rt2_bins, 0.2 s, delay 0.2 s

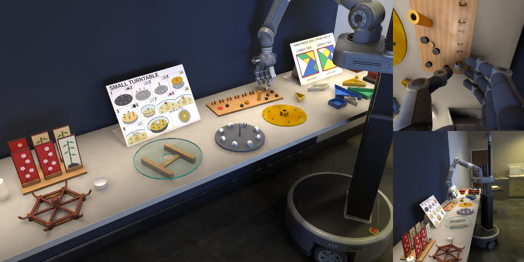R 520 -162 71, -7 5 -100, 76 -65 -9, 26, tips 0 -25 175, 30 24 178, 0 24 178, -30 24 178. Base. Camera 79 1804 972, 35 -77 -53, -92 -40 -4

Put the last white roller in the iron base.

0 128 128 117 128 128 128 211 128 128 128 128 128 128 128 128 128 128 128 128 128 128 128
